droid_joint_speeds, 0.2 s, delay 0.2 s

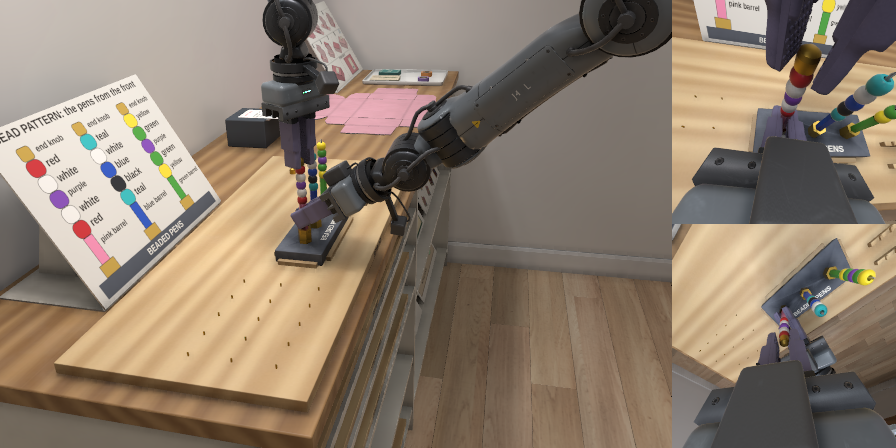R joints 78 -8 -129 86 -52 -10 -143, 328 46 186, 0 0 -100, -53 -85 0, 18. L joints -28 -6 -23 78 16 6 -7, 328 45 86, 84 -13 -53, -15 -99 0, 10. Torso joints 746. Base. Camera 65 935 502, 21 -88 -42, -98 -21 -4

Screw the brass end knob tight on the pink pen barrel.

[-0.08, 0.06, 0.11, -0.02, -0.10, -0.07, 0.44, 0.92, 0.00, 0.00, 0.00, 0.00, 0.00, 0.00, 0.00, 1.00, 0.000, 0.000, 0.000, 0.00]
